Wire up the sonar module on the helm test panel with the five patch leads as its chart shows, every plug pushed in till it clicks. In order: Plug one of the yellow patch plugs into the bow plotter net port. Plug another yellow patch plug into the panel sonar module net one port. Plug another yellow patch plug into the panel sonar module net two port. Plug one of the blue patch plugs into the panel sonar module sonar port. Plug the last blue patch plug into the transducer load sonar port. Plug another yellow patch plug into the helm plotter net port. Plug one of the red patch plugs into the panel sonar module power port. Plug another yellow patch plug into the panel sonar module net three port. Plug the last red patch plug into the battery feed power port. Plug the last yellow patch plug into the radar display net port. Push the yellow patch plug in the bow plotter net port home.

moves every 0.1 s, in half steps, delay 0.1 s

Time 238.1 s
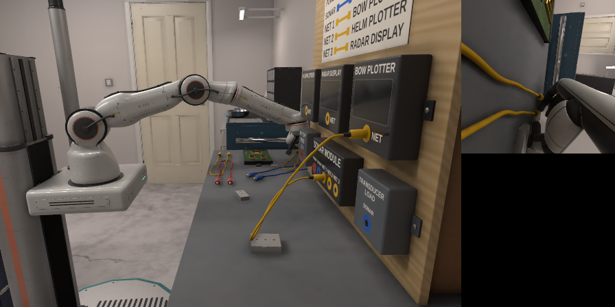C514 R592579585573558536455501589014t524542654i525592656m509561605r486557594l469556584e473508507

R500502490
R503504493
hold
hold
hold
hold
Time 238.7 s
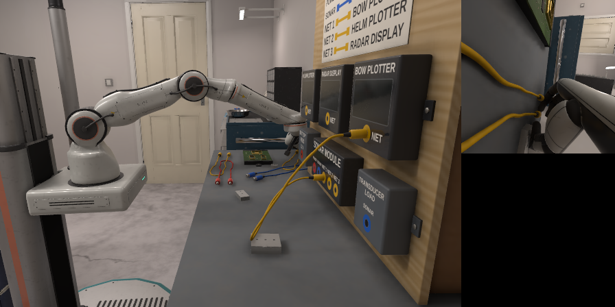C514 R591579583573558536455501589014t524542654i525592656m509561605r486557594l469556584e473505506

R508504500
Rt501499500
hold
hold
R502502498
R497500495500498500500
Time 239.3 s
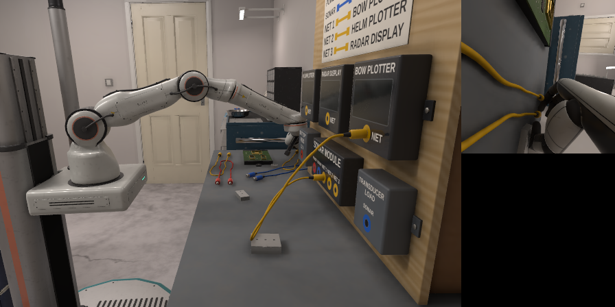C514 R591579583573558536455501589014t524541654i525592656m509561605r486557594l469556584e473505506

R499502494t501500501
R505506497
R508506500
hold
hold
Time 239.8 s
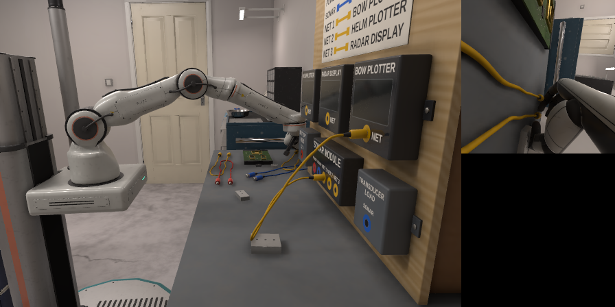C514 R589579582573558536455501589014t524541655i525592656m509561605r486557594l469556584e472504505

Rt500505500i500496501
hold
Ri500495500
Rt501503500i501494500
Rt500502500
Rt500502500i501494500
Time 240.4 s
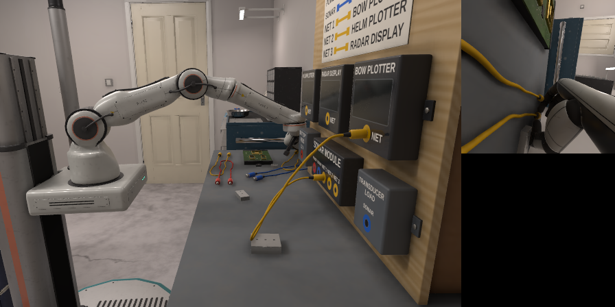C514 R589579582573558536455501589007t524546655i525587657m509561605r486557594l469556584e472504505

Rt500499500i500498499
Rt501505497i501492496m500500498r500500498l501500499
Rt502513493i503486492m500500495r500500496l501501496
Rt503518491i504482490r500500496
R506482499t502515493m500500495r500500496l501501496
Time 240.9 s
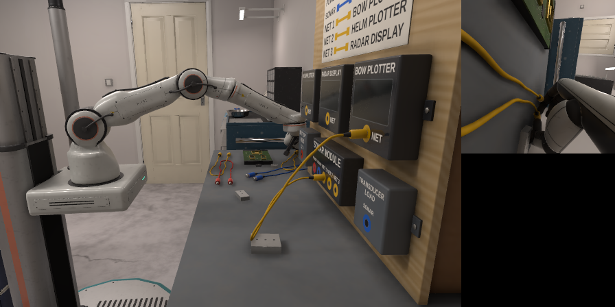C514 R589579582572558537455501589001t525549653i526582656m509561602r486557592l470556582e472504505

R506440501t502516494i503482491m500500496r500500496l501501497
R508400500m500500496r500501496l501501497
R506392501i500482490m500500496r500501496l500501497
R496402493498502502500t501514494i498484490m500500496r500501496l500501497
R480408484497508503500t502516493i501482489m500500496r500501496l500501497
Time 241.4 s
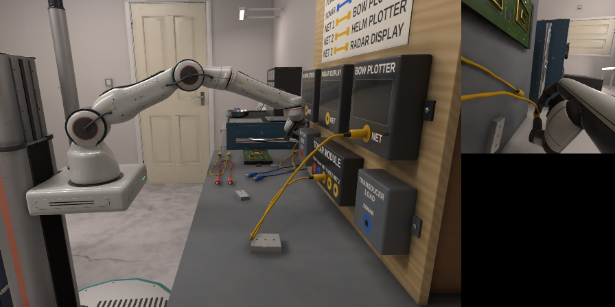C514 R589561582573558537455501589000t525551653i528581657m509562595r486558585l470558577e469496504

R460424467495514503500t502513495i503485492m500500496r500501496l500501497
R441444453493516506500m500501497l500501497
R434460438495514507500t502515494i503484490m500502498r499502498
R435468432499512506500t503517492i504482488
R439474425502512508500r499502499
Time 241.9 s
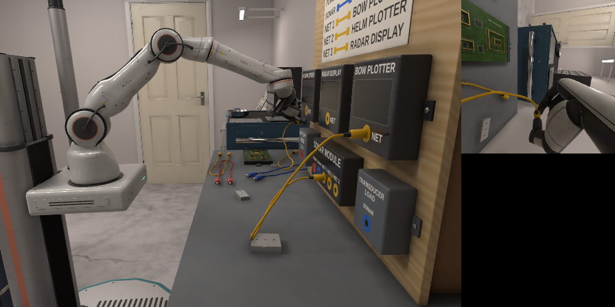C514 R576542572574561526465503594000t525550653i526581657m509563590r486559580l469560572e453472500

R440478421504510509500
R445482414506508509500
R447486413506506509500
R450490410506506509500
R454494410506506507500
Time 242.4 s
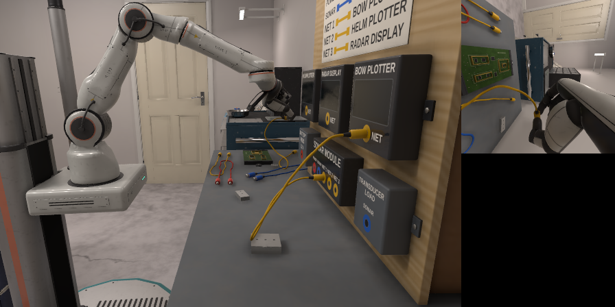C514 R559535549573564523473496596001t525550653i526581657m509563589r485561579l469560572e435457490

R458498407506506507500
R464498405506506507500
R469498402505506505500
R475500399505506505500
R478502396507508505500
